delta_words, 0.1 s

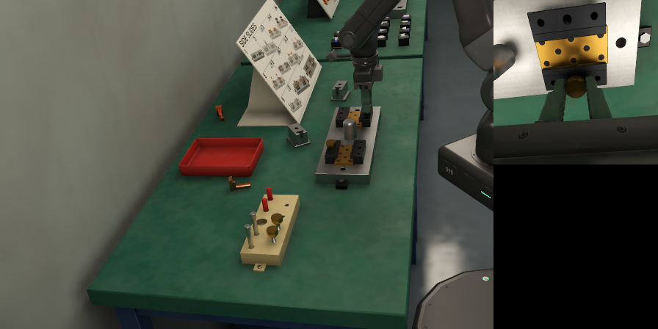R 215 754 1513, 0 100 0, 29 0 96, 24. Base. Camera 830, -8 51 86, 99 15 0

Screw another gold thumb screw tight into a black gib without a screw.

R left 1 cw 1 open 14 B500500500
